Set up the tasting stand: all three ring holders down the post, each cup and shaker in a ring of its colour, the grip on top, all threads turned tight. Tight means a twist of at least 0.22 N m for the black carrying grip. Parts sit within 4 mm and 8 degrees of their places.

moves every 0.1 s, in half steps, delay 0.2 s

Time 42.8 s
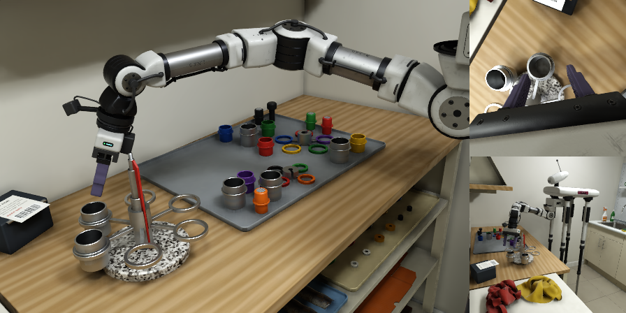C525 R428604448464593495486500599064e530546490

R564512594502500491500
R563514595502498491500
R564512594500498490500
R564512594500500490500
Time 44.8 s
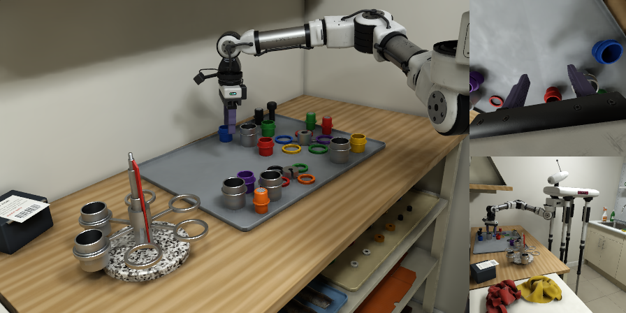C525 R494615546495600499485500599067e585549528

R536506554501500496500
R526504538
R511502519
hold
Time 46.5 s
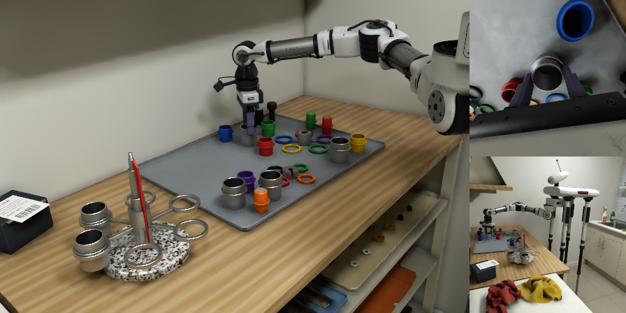C525 R506625565500600500485500599050e589555530

hold
R498476496
R493454487
R478444463
R463454438
R450466418e474468487
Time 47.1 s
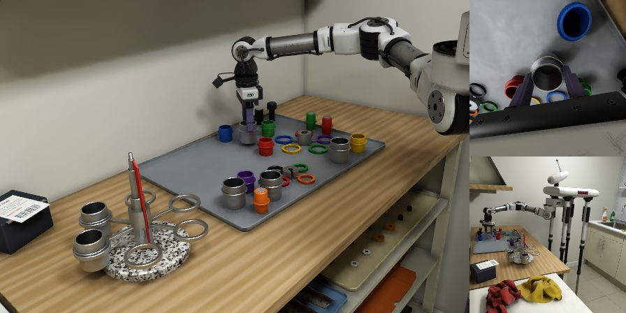C525 R506621564500600500485500599050e589553530

R445478408
R441482403
R441484403
R441484403
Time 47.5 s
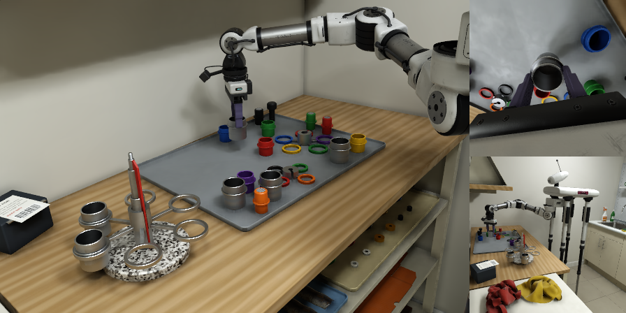C525 R497613548500600500485500599050e584546527

R443484401
R441482403
R441484403
R441484403
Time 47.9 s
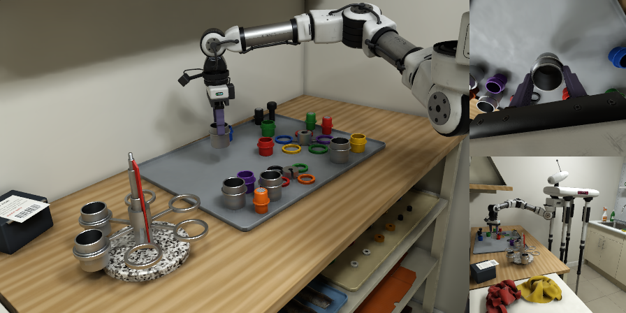C525 R484610527500600500485500599050e574544524

R441484403
R441484403
R443484401
R443484404
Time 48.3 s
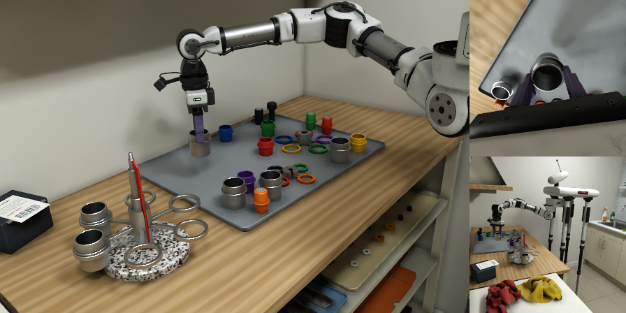C525 R472606507500600500485500599050e562542517

R443484404
R443484404
R445484405
R450486415
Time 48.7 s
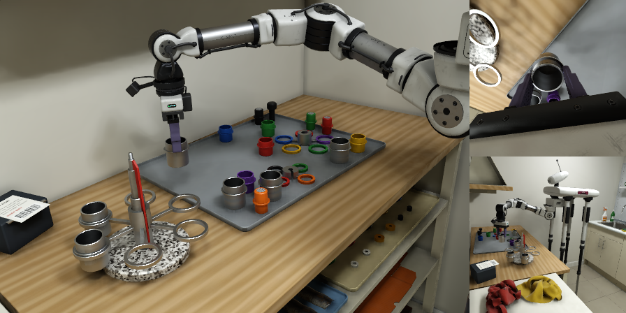C525 R460603487500600500485500599050e548541508

R456490427
R465494442
R472500452
R477506461
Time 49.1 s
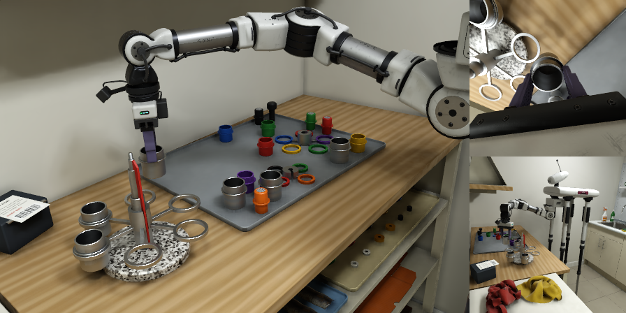C525 R450600469500600500485500599050e536542496

R481510470
R486514479
R493516487
R496516492
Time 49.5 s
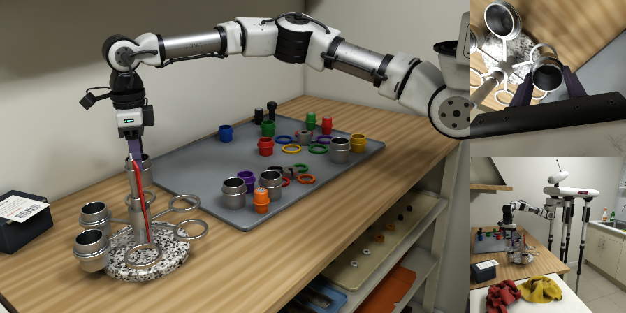C525 R444601460500600500485500599050e530543488

R498512496
R498508499
hold
hold
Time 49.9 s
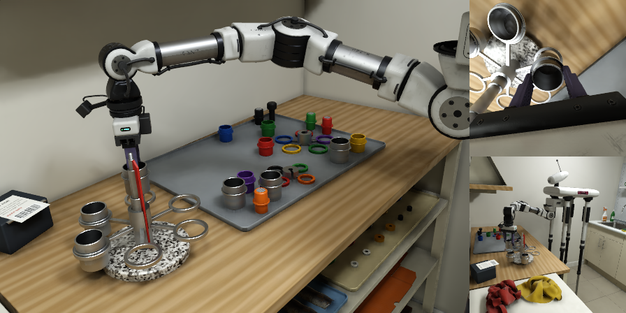C525 R443604458499600500485500599050e529545487

hold
R503506502
R503512502
R503516502
R500518500
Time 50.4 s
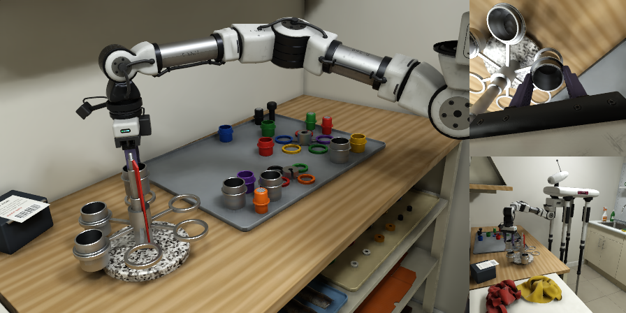C525 R443605458499600500485500599050e529545487

R500520500
R500518500
R500510500
R500504500
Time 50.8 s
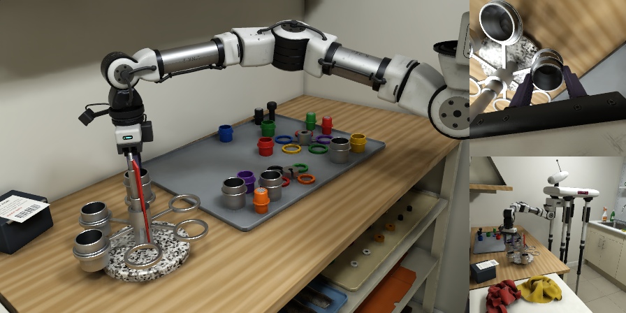C525 R444609458500600500485500599050e529547488

hold
hold
R500514500
R497528500
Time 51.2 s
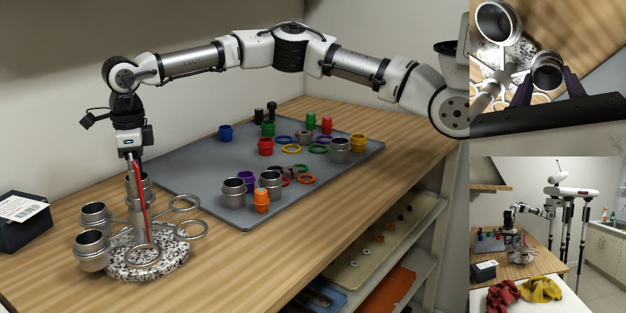C525 R444611458499600500485500599050e529548489

R497532500
R498528499500500500514
R500518500
R500508500
